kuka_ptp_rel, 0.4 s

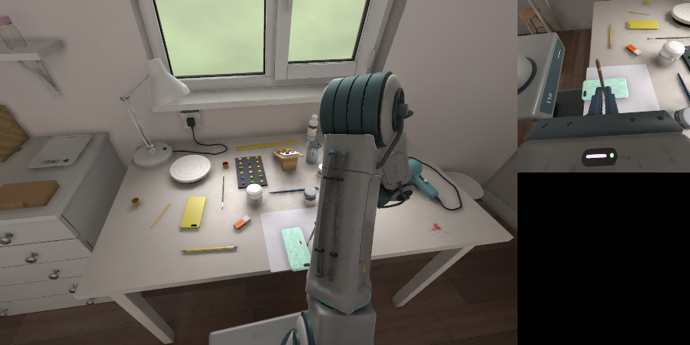R joints 11 32 -41 124 46 87 8, 351 -117 860, 2 78 -62, 100 -2 1, 5. Torso joints 403. Base. Head -11 42. Camera 5 134 1420, 72 -14 -67, -20 -98 0

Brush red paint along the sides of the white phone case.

PTP_REL {A1 -1.68, A2 -1.55, A3 -0.35, A4 1.04, A5 0.26, A6 -2.11, A7 1.46}
GRIP(0.4)
